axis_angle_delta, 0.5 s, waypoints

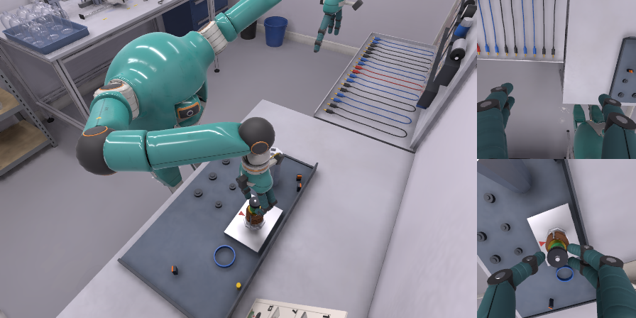R 565 -238 131, 1 0 -100, 96 -27 1, 33, tips 0 -26 146, 12 24 147, -12 25 147. L 485 348 301, 0 0 -100, 0 -100 0, 126, tips 0 75 145, 12 -74 147, -12 -74 147. Base. Camera 748 -564 728, -38 54 -76, 83 55 -2

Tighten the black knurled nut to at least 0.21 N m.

right position: 0.0 -0.1 0.0; rotation: -0.01 -0.01 1.00 36.0; gripper: 3.3; thumb: 0.0 0.0 0.0; index: 0.0 0.0 0.0; middle: 0.0 0.0 0.0
left position: 0.0 0.0 0.0
base: 0.0 0.0 0.0
